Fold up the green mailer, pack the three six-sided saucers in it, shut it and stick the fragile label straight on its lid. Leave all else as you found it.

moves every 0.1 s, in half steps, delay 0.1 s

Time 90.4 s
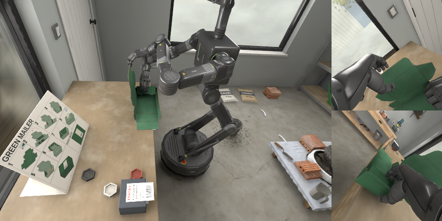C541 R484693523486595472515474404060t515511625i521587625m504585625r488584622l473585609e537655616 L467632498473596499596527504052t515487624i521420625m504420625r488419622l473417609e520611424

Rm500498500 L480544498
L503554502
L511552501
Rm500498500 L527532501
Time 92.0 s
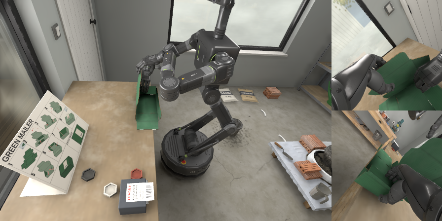C541 R484693523486595472515474405059t515511625i521586625m504583625r488584622l473585609e537655616 L484644500472596499596528503052t515487624i521419625m504420625r488419622l473417609e522620424

hold
R503498499
R504498500 L504498500
Li500501500
Rm501499500 Li500501501
R503498499
hold
R502498497503500499500m500499500 L497498498
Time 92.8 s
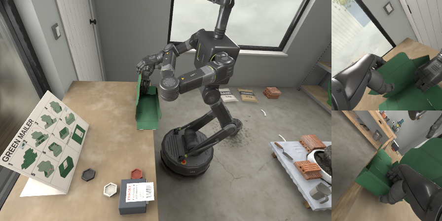C541 R485693523486595472514474405059t515511625i521586625m505583625r488584622l473585609e537655616 L484644500472596499596528503052t515487624i521419626m504420625r488419622l473417609e521620424

R504498493504502498500 L488498498e499492497
R506498490502502497500 L481498496
R507498488503502495500i500499500 L479498497
R504498489i500497500 L483496497i500500499
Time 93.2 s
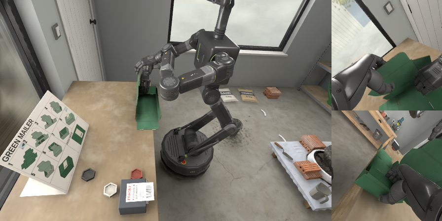C541 R485693522488596474513475404058t515511625i521586625m504583625r488584622l473585609e536655615 L481644500473596499596527503052t515487624i521420626m504420625r488419622l473417609e521619424

R503498495
Rt501505499m500498500r500495500l500496500
Rt501507499i500498500
Rt501507500i500497500m500497500l499496500
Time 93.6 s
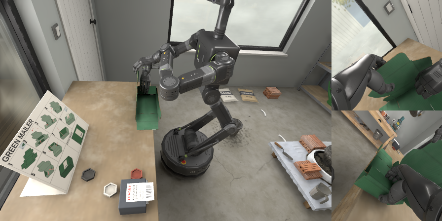C541 R486693521489596475512476404057t515511624i521584625m504582625r488581622l473583609e536655614 L479644500473596499596528503052t515487624i521420625m504420625r488419622l473417609e521619424

R501498498t500506500i500495500m500496500r500497500l499497500 L501498498
R500500496505502496500t500506500m500495500r500497500l500497500 L492498498
R501504494508502493500t499506499i500496499m500495499r500497500l500497500 L486498497
R500512496514502496500t500506499i500496499m500496499r500497500l500497500 L489498496
